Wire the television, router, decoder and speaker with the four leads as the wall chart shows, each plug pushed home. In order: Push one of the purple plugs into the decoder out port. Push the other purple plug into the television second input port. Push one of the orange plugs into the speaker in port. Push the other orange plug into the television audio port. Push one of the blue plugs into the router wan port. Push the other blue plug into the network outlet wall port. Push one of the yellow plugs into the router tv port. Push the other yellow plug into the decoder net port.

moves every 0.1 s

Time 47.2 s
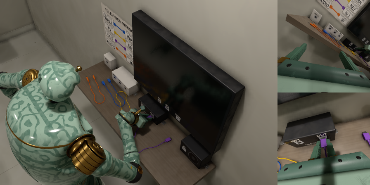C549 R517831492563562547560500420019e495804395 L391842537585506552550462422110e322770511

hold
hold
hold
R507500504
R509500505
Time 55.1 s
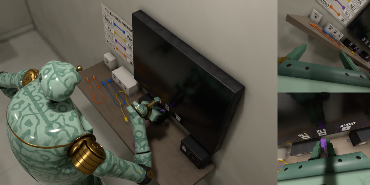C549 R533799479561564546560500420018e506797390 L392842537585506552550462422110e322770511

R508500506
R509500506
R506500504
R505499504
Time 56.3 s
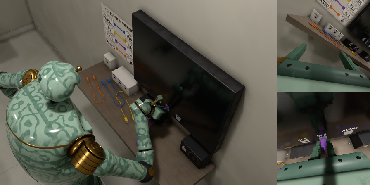C549 R537799482561565545560500420018e508795392 L391842537585506552550462422110e322770511

R510499507
R511500507
R509500506
hold
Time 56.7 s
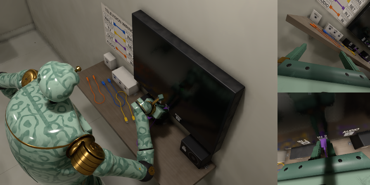C549 R537799482560566545560500420018e509794393 L391842537585506552550462422110e322770511

hold
R509500505
R506500504
R504500502
R502500501
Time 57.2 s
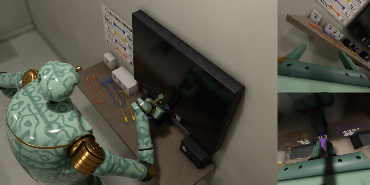C549 R537799482560566545560500420018e509794393 L391842537585506552550462422110e322770511

R500500500
hold
R500500500
hold
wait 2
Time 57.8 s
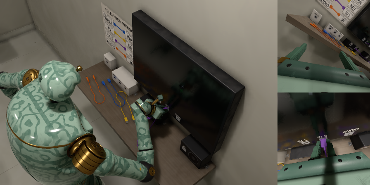C549 R537799482561565546560500420018e509794392 L392842537585506552550462422110e322770511

R502499501
R504499503
R507499504
R509499505
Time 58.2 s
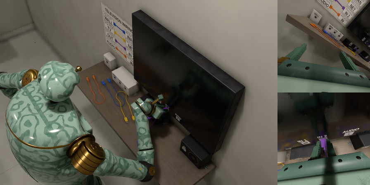C549 R537799482560566545560500420018e509794393 L391842537585506552550462422110e322770511

hold
R509500505
hold
R508500505
R506500503
R504500502
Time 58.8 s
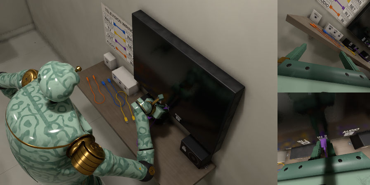C549 R537799482560566545560500420018e509794393 L391842537585506552550462422110e322770511

R502500500
R501500500
hold
hold
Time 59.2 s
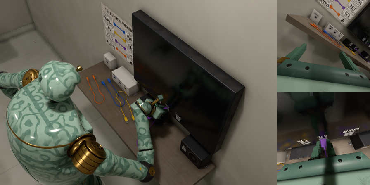C549 R537799482561565546560500420018e509794392 L392842537585506552550462422110e322770511

R501500500500500499517
hold
hold
hold
hold
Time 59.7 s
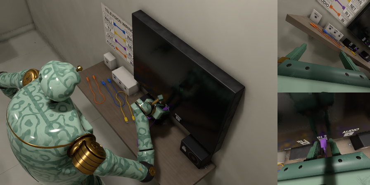C549 R538799482562564546560499420035e509794392 L392842537585506552550462422110e322770511

hold
R493491500500498500503
R484483501500496500506
R471478506500492500500
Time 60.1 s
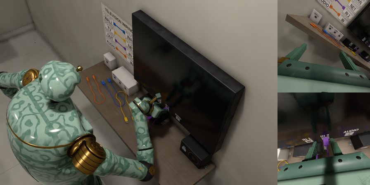C549 R533795483560564548563499422041e509794393 L392842537585506552550462422110e322770511

R462480512500488500503
R456490520500485500500
R455504527500483500503
R456516531500483500500
